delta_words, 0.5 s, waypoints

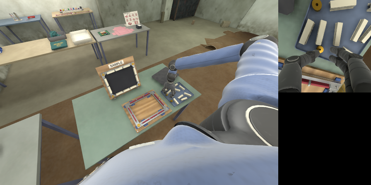R 316 828 600, 11 99 -7, 79 -13 -59, 30, tips 0 -27 176, 15 25 178, -15 25 178. Base. Camera 869, 0 80 60, 100 0 0

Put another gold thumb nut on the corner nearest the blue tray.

R left 7 up 15 away 14 tipaway 3 tipleft 5 close 1t500500501i500500500m500500500 B500500500
